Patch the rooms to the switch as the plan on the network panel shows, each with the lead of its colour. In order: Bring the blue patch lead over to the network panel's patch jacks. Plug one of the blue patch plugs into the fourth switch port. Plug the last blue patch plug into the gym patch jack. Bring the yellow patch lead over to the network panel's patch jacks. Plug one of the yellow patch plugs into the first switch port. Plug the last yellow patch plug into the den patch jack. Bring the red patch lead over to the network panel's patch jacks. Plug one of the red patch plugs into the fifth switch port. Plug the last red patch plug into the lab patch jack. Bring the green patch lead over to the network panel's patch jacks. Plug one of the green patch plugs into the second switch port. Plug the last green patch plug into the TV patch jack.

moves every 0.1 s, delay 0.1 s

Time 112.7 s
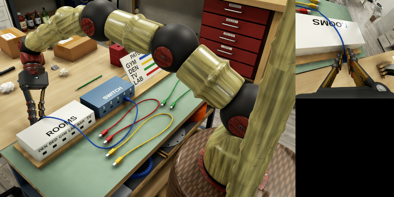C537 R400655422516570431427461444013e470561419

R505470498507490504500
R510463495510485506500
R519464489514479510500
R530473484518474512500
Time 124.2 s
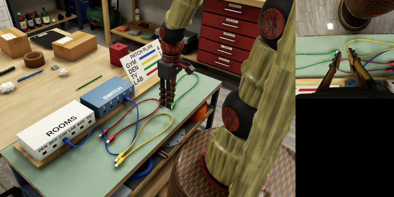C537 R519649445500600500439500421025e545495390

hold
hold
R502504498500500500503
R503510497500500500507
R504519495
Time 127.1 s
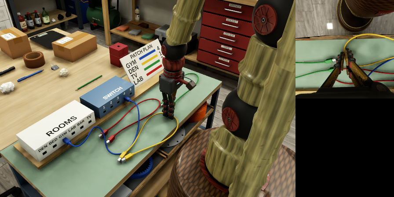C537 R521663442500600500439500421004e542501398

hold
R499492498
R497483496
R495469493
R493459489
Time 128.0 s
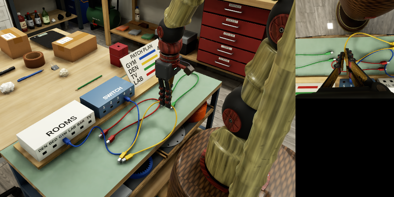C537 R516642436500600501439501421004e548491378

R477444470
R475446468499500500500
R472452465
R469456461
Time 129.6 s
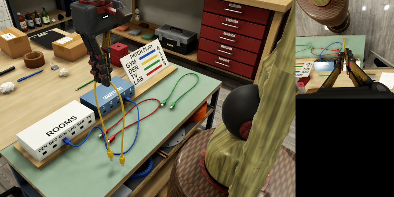C537 R473580381500600500439501421004e571484357

R490466508500494500500
R485468510500492499500
R481477514500489500500
R478489517500487500500
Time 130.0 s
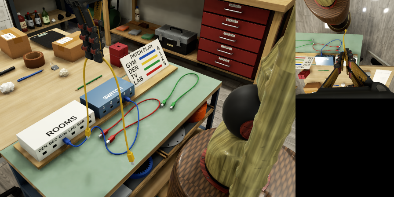C537 R469565383500600500445500417004e569483358

R473497521500484500500
R468498524500482500500
R463499528500479501500
R460499531501476501500
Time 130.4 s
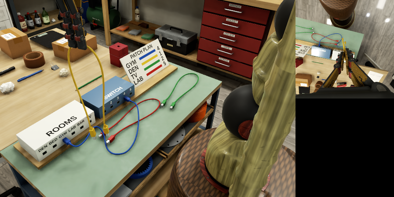C537 R457563391501600500464500407004e556482361

R457499533501474501500
R455499534501474501500
R454499534501473502500
R454499534501473502500
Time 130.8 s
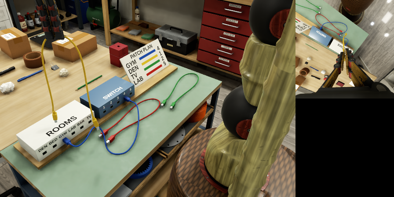C537 R439563404501600500499500400004e536485369

R455498533502474502500
R457499531502475502500
R461499529502477502500
R466498526501480501500
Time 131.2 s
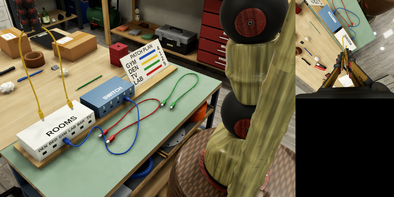C537 R419563417500600501535501406004e517491378

R471498522501483501500
R476498519501485501500
R481499515501488502500
R485499512501490501500
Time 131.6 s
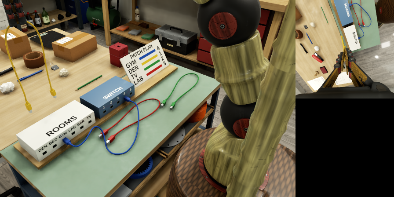C537 R406563427499600501558502419004e504498385

R490504509501493501500
R494509506501496501500
R498508503
R501502501500499500500
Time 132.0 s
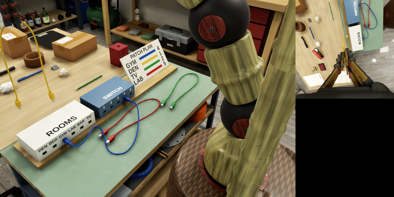C537 R401565431498600502566503425004e499502387

hold
hold
hold
hold
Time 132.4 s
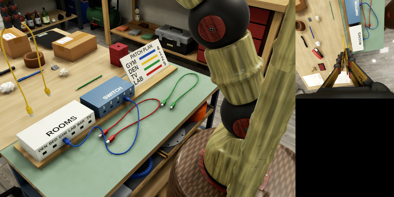C537 R400566431498600502567503426004e498503388

hold
R503498501
hold
hold
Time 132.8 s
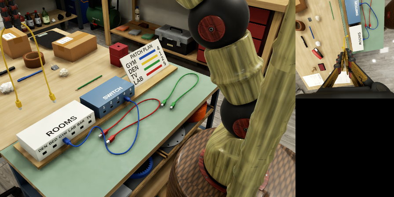C537 R400566431498600502567503426004e498503388

hold
hold
hold
hold
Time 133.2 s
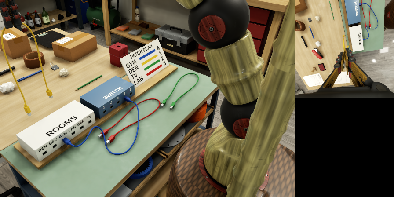C537 R401566431498600502567503426004e498503388

R502504500
R501511501
R500522501
R500529502
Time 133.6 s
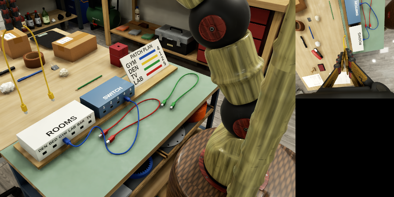C537 R400570431498600502567503426004e498503388

R502535500
R507532496
R517524487
R527514479
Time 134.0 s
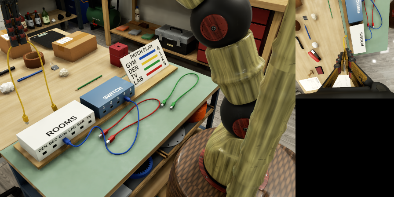C537 R401583431498600502567503426004e498503388

R536506472500500500500
R541504469499500499500
R542507467
R542512467498500498500
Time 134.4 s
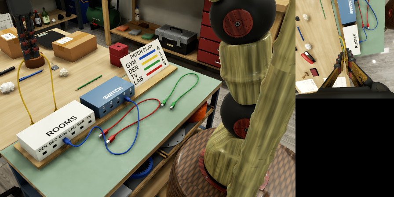C537 R414587421497600502567503426004e511496380

R543516466
R543520466
R542525467499500499500
R539530469
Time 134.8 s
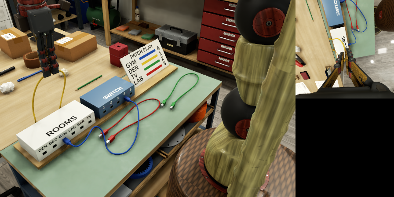C537 R431595407499600501567502426004e525490373

R536536472499500499500
R533540474
R530543477
R526543480
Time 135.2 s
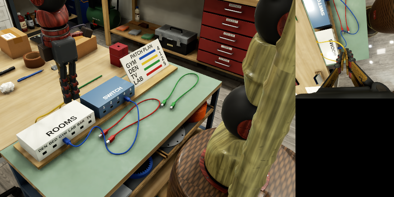C537 R446610395500600501567501426004e533489368

R522544484
R517543487
R513542490
R510538493
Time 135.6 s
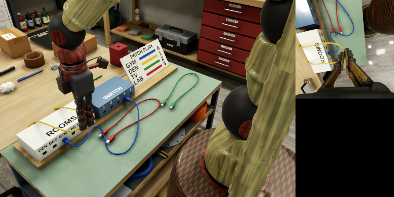C537 R455631388500600500567500426004e529492368

R507532496
R506527497
R504520498
R503512499
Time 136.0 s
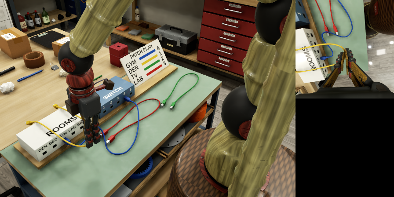C537 R458644386500600500567500426004e523496370

R502505500
hold
hold
hold
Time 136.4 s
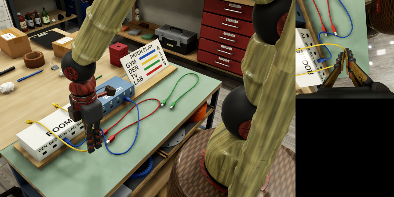C537 R458647386500600500567500426004e522496370

hold
R501498500
R500498500
hold
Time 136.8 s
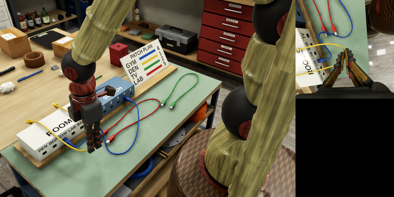C537 R458647386500600500567500426004e522496370

hold
hold
hold
hold
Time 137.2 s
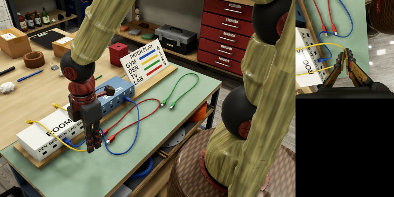C537 R457647386500600500567500426004e522496370

R501498500500500500518
hold
hold
hold
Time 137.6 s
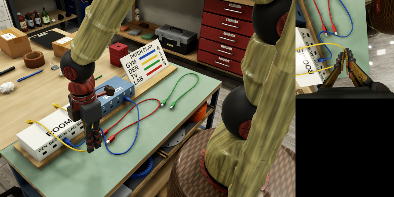C537 R457647386500600500567500426004e522496370

hold
hold
hold
hold
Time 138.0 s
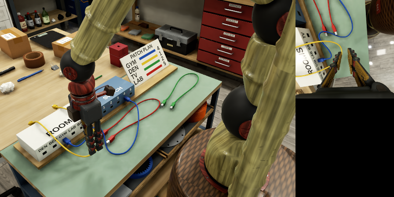C537 R457647386500600500567500426022e522496370

hold
hold
hold
R502492500
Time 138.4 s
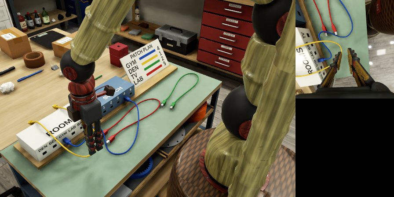C537 R457647386500600500567500426022e522496370

R502485501500501500523
R498478506500506499500
R491476514501511498540
R480482526502519497540
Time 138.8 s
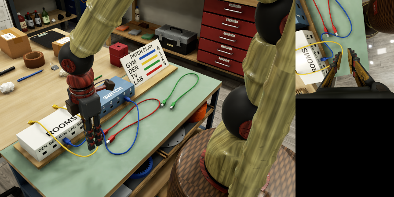C537 R457641387501600500563500422024e524495369

R472491536503526496540
R467497542502531495534
R466498544502532495500
R467498544502532495500
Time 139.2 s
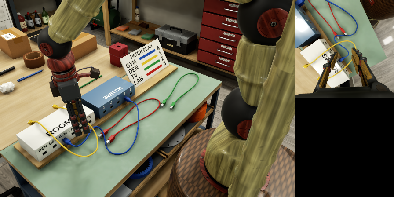C537 R444637402508600501530499405055e515498375

R468498544502532495500
R467498544501532496500
R467499543500532496500
R468501541500531496500
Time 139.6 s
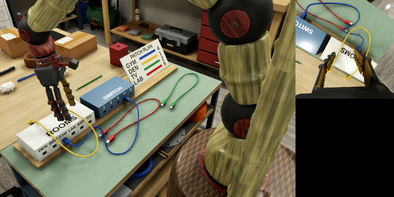C537 R430637420515599497485499401068e500507386

R469502540499529496500
R472503536499526496500
R476504532499523497500
R482504523499517498500
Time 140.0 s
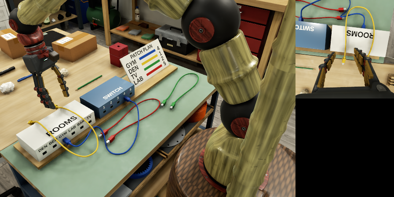C537 R417638435520597488447500415068e487520399

R489502514499511500500
R496500506500506501500
hold
R501498500
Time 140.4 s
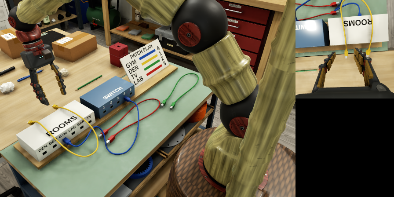C537 R412640441519597484435500424068e483528405

hold
R501499500499500501492
R503499501496502504500
R505498502492504510472
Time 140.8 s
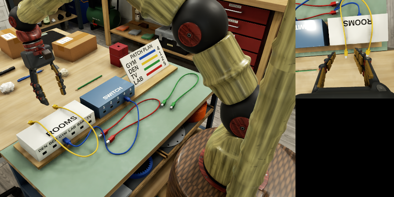C537 R412640441516597482434497425068e483527405

R508498504485508518500
R510499505479512525462
R512502507472514527500
R512506507468515525500
